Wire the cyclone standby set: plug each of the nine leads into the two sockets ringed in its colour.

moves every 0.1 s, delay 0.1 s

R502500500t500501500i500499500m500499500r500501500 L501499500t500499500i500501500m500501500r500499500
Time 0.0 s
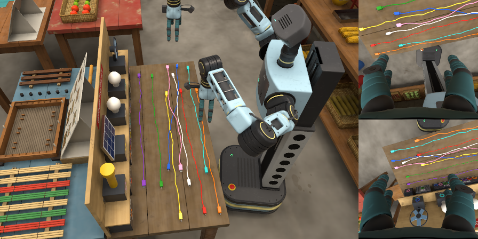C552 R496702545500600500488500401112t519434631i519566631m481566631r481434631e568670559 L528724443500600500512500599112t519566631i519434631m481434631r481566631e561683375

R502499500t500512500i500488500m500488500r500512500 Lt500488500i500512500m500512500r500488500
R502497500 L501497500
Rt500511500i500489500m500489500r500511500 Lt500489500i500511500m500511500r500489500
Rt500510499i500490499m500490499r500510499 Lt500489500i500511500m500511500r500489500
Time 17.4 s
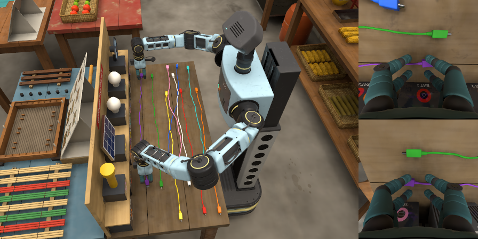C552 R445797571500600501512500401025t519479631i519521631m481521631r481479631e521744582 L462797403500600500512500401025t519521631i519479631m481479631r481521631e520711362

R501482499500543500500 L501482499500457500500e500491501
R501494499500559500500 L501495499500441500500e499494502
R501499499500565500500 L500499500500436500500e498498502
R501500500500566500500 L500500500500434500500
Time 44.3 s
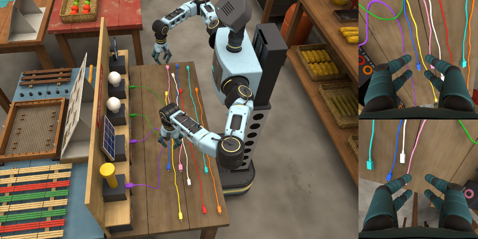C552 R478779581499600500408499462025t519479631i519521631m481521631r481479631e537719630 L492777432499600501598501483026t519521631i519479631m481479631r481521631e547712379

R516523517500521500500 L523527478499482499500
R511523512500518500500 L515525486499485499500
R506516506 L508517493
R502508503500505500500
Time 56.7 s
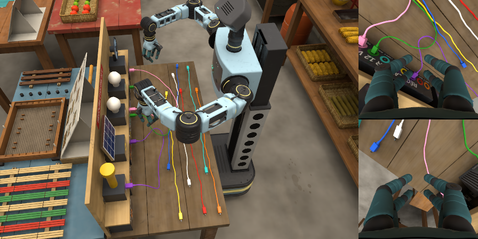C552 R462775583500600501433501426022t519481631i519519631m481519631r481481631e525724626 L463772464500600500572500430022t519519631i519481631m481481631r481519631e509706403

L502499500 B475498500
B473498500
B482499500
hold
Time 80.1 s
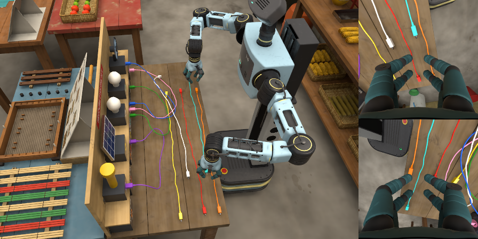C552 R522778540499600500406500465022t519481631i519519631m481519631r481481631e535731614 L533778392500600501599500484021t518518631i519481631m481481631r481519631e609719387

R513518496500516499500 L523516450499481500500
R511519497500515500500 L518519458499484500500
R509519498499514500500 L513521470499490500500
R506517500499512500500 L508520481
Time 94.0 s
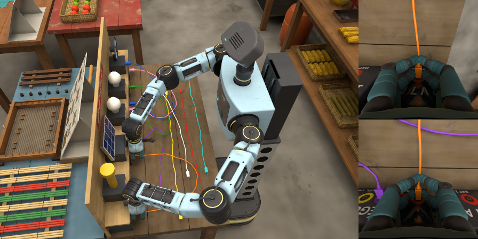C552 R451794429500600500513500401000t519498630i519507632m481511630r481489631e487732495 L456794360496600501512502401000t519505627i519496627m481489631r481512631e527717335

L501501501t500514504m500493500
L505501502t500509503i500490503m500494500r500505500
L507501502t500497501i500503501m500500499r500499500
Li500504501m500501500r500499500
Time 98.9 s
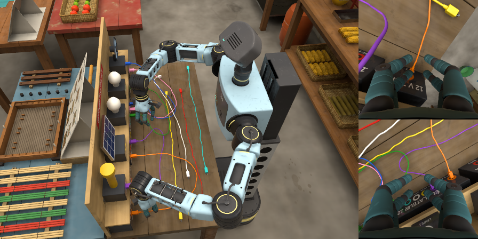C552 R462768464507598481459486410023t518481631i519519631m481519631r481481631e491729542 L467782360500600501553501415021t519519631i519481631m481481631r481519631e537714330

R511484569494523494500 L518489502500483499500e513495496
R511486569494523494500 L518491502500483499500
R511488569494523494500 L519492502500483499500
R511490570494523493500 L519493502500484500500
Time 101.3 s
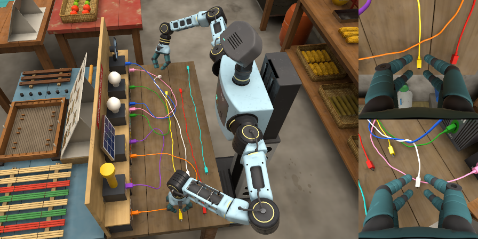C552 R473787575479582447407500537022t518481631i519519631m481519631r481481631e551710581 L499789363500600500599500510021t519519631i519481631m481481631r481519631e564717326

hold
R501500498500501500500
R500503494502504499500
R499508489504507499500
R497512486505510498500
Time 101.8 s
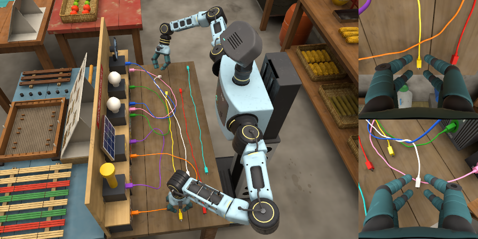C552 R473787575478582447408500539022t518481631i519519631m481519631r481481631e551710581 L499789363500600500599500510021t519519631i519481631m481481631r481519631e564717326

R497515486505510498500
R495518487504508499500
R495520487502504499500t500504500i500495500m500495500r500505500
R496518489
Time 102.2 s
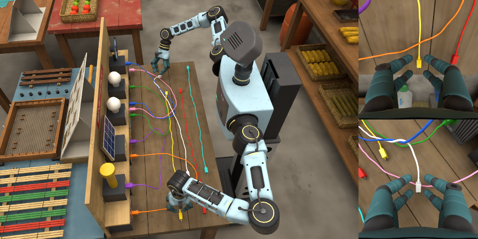C552 R472792571475585455413500549022t518481631i519519631m481519631r481481631e552710581 L499789363500600500599500510021t519519631i519481631m481481631r481519631e564717326

R497513492500500500500t500504500r500505500
R499507496t500504500i500495500m500495500r500505500
Rt500504500i500495500m500495500r500505500
Rt500504500m500498500r500501500
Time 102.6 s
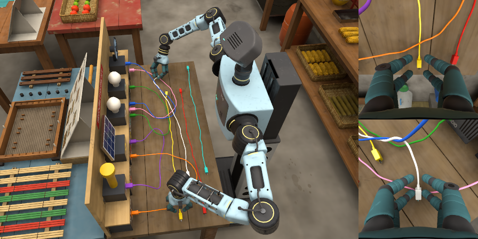C552 R470797567475586455413500550013t518485631i519514631m481515631r481486631e549712581 L499789363500600500599500510021t519519631i519481631m481481631r481519631e564717326

Rt500504500i500495500m500501499
Rt500504500i500495500m500501499
Rt500504500i500495500
Rt500504500i500495500
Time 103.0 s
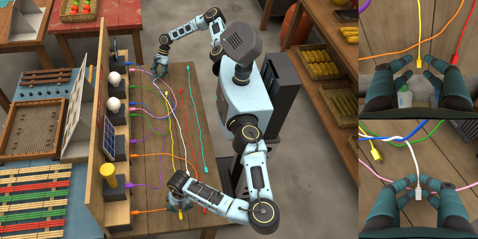C552 R470798567474586455413500550003t518490631i519509631m481515631r481486632e549712581 L499789363500600500599500510021t519519631i519481631m481481631r481519631e564717326

Rt500504500
Rt500508496i500488494m500487495r500515494
Rt500513493i500480488m500478491r500523489
Rt500523485i500466474m500464478r500537476
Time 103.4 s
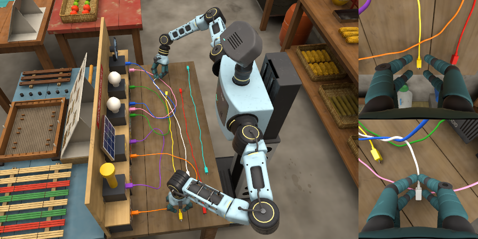C552 R470798567474586455413500550000t518493631i519506631m481514631r481487631e549712581 L499789363500600500599500510021t519519631i519481631m481481631r481519631e564717326

Rt500532475i500456455m500453460r500547457
Rm500454459
R501499499
R501499498t500530477
hold
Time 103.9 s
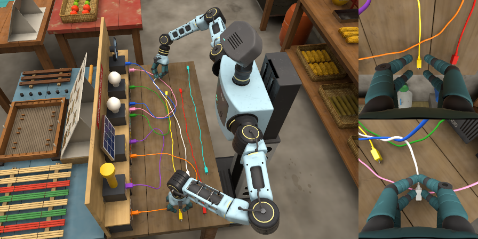C552 R470798567474586455413500550000t518496629i519505630m481512630r481489631e549712581 L499789363500600500599500510021t519519631i519481631m481481631r481519631e564717326

hold
hold
R505487501502493501500
R509474501503487503500
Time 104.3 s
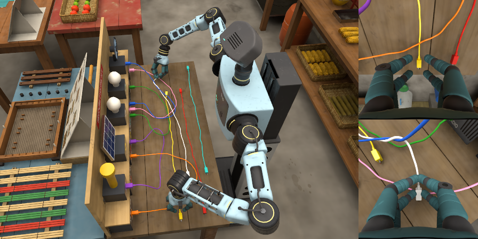C552 R470798567475586455413500550000t518496629i519505630m481512630r481489631e549711581 L499789363500600500599500510021t519519631i519481631m481481631r481519631e564717326

R515464498505481504500
R519463491505478504500
R522467483506477504500
R522471475506476503500e519491498
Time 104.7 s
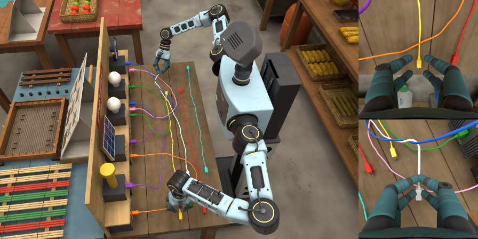C552 R475786566481587456405494529000t518496629i519505630m481512630r481489631e554707580 L499789363500600500599500510021t519519631i519481631m481481631r481519631e564717326

R520477467506477503500
R516481462505477504500
R512486458505477504500
R508489456505476504500
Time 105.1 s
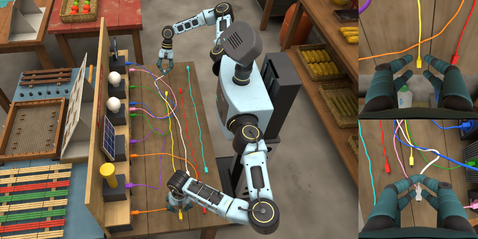C552 R481779555488590458401488502000t518496629i519505630m481512630r481489631e560704580 L499789363500600500599500510021t519519631i519481631m481481631r481519631e564717326

R504493455506476503500
R501496454505477504500
R498498454505477504500
R496499454505477504500
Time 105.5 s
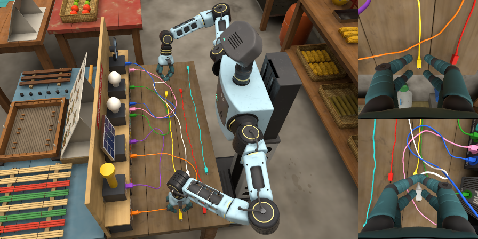C552 R482777540496593463405485474000t518496629i519505630m481512630r481489631e557705580 L499789363500600500599500510021t519519631i519481631m481481631r481519631e564717326

R495501454506477504500
R494502455506477504500
R493504455505477504500
R493505455505477504500
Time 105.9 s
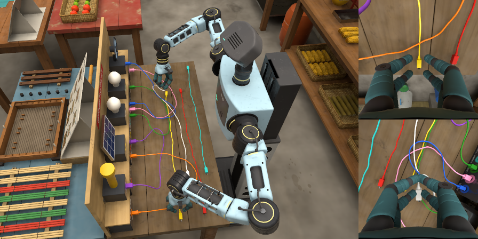C552 R480777524501595469416484448000t518496629i519505630m481512630r481489631e546712581 L499789363500600500599500510021t519519631i519481631m481481631r481519631e564717326

R492507455505477504500
R491508456506477505500
R490509456506477505500
R490510457506477505500
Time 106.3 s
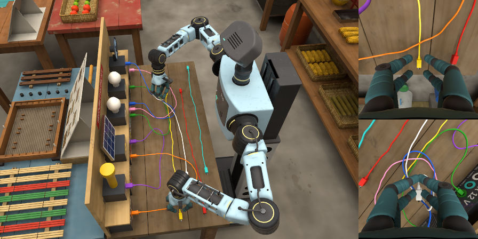C552 R477780509504597476435485426000t518496629i519505630m481512630r481489631e530722577 L499789363500600500599500510021t519519631i519481631m481481631r481519631e564717326

R489511457506477504500
R489512458505477504500e457521467
R488513458505477504500e459516465
R487514459505477505500e462514462
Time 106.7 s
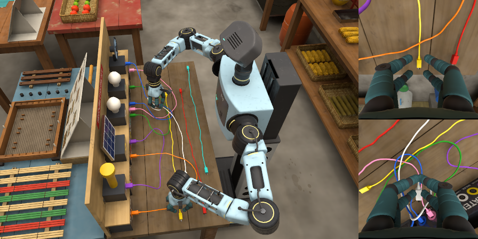C552 R472784495506599485458488410000t518496629i519505630m481512630r481489631e514731568 L499789363500600500599500510021t519519631i519481631m481481631r481519631e564717326

R487514459506477505500m500455460
R486515460506477505500
R483515461506477505500
R481516464505478504500
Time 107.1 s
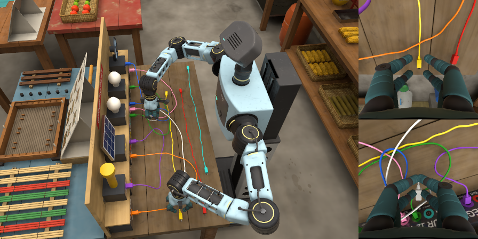C552 R467789481504600493484494401000t518496629i519505630m481512630r481489631e502736554 L499789363500600500599500510021t519519631i519481631m481481631r481519631e564717326

R480514471505480504500
R481511479504483503500
R486506489502489503500
R493503495
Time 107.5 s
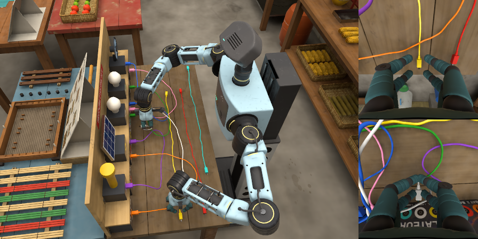C552 R460794471501600500508500400000t518496629i519505630m481512630r481489631e494738541 L499789363500600500599500510021t519519631i519481631m481481631r481519631e564717326

hold
hold
R501500501500500500500
R501498502
R505488503
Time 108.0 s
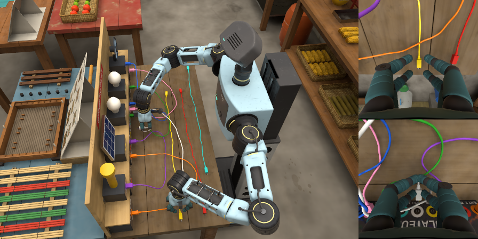C552 R459794471500600500510500401000t518496629i519505630m481512630r481489631e493738539 L499789363500600500599500510021t519519631i519481631m481481631r481519631e564717326

R510478504500501500500
R514471505500507499500
R515471507499514497500
R515472509498519495500
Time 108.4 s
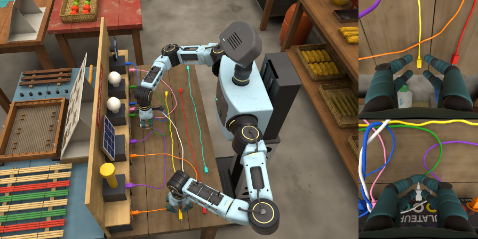C552 R461788472500600500508500400000t518496629i519505630m481512630r481489631e493736541 L499789363500600500599500510021t519519631i519481631m481481631r481519631e564717326

R515473511498521494500
R515474513499521494500
R515475514499521495500
R515476516499522495500
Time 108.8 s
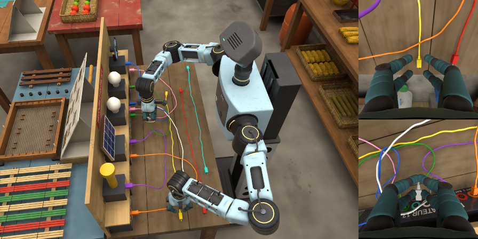C552 R466779475505600497485498401000t518496629i519505630m481512630r481489631e495734545 L499789363500600500599500510021t519519631i519481631m481481631r481519631e564717326

R516478517498522495500
R516479518498522494500e511492520
R516480520498521494500e512491520
R515481521499521494500e514490522
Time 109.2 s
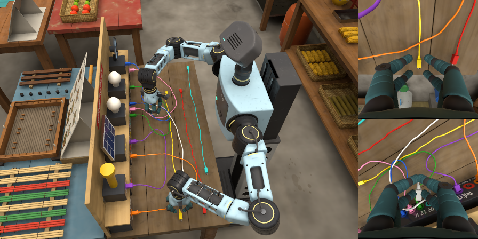C552 R471771480510599493460497409000t518496629i519505630m481512630r481489631e498732551 L499789363500600500599500510021t519519631i519481631m481481631r481519631e564717326

R515483523499521494500
R514485522499520495500
R512488521498518495500
R508492515499512497500
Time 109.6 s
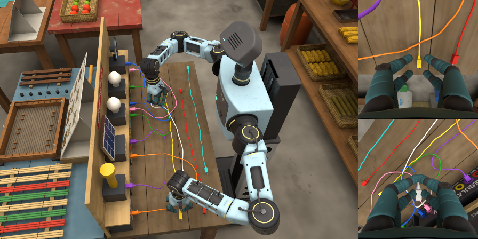C552 R477765487514598488438499421000t518496629i519505630m481512630r481489631e504729559 L499789363500600500599500510021t519519631i519481631m481481631r481519631e564717326

hold
R502499502
R501500500
hold
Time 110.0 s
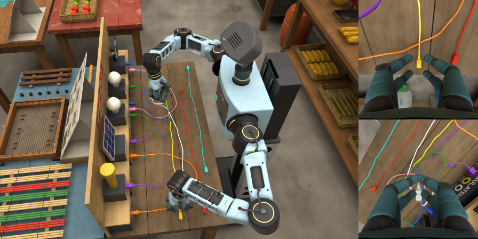C552 R479763491515598486430500429000t518496629i519505630m481512630r481489631e507728563 L499789363500600500599500510021t519519631i519481631m481481631r481519631e564717326

hold
hold
R501500501
R501500502
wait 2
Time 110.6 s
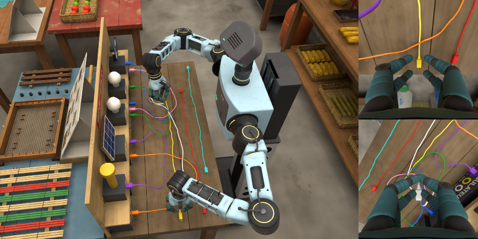C552 R479763491515598486430500428000t518496629i519505630m481512630r481489631e507728563 L499789363500600500599500510021t519519631i519481631m481481631r481519631e564717326

hold
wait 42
R498499493500492502500
R494499487501485504500
R491498481501479505500
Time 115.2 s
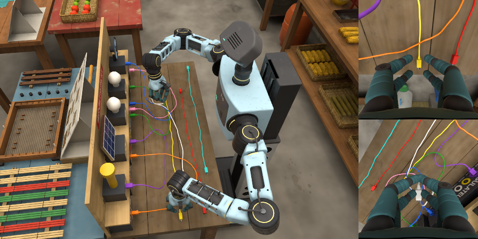C552 R478763490514598487433500425000t518496629i519505630m481512630r481489631e507728563 L499789363500600500599500510021t519519631i519481631m481481631r481519631e564717326

R490499480502477505500
R490499481502477506500
R489500481502477506500e482495479
R489501482501477506500e484488482
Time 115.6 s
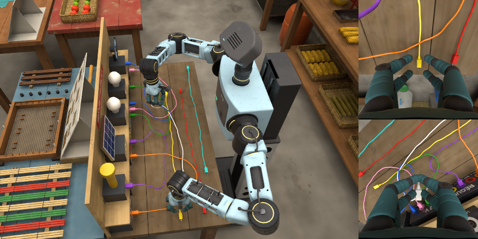C552 R474763483511599492455498410000t518496629i519505630m481512630r481489631e500729555 L499789363500600500599500510021t519519631i519481631m481481631r481519631e564717326

R488502483501477506500
R486503485501477506500
R486504485501477506500
R485506487502477506500
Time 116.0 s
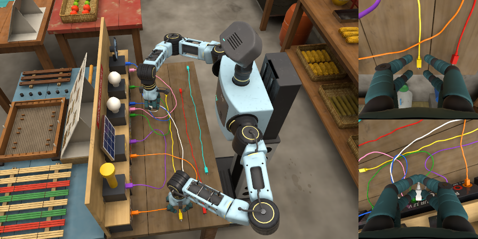C552 R469764477507600497482498402000t518496629i519505630m481512630r481489631e495726549 L499789363500600500599500510021t519519631i519481631m481481631r481519631e564717326

R485508488502478506500
R481515490501482505500
R478523491500488503500
R478535493500494502500
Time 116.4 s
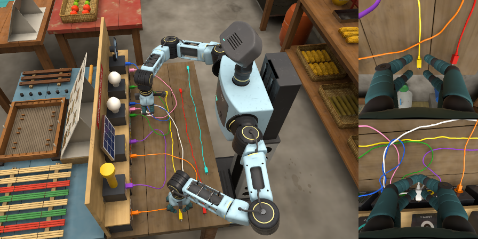C552 R463768473501600500506500400000t518496629i519505630m481512630r481489631e492726543 L499789363500600500599500510021t519519631i519481631m481481631r481519631e564717326

R480544495
R488550498
R495550500 L501499501
R502544501
